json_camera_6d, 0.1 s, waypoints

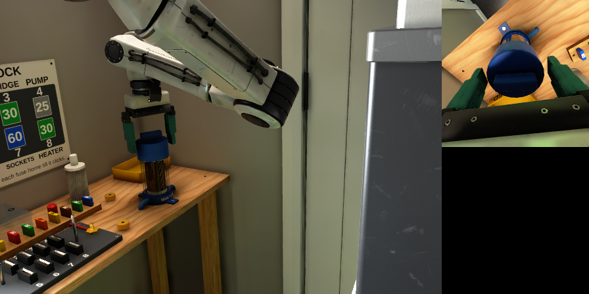R -168 -10 935, 5 95 29, -82 21 -53, 94. Base. Camera 405, -5 -95 -29
{"arm": {"position": [-0.168, -0.010, 0.935], "rotation": [0.564, 0.215, -0.797, -0.824, 0.208, -0.527], "gripper": 0.094}, "base": [0.000, 0.000, 0.000]}

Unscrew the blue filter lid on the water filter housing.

{"arm": {"position": [-0.167, -0.010, 0.935], "rotation": [-0.276, 0.297, -0.914, -0.960, -0.034, 0.278], "gripper": 0.094}, "base": [0.000, 0.000, 0.000]}
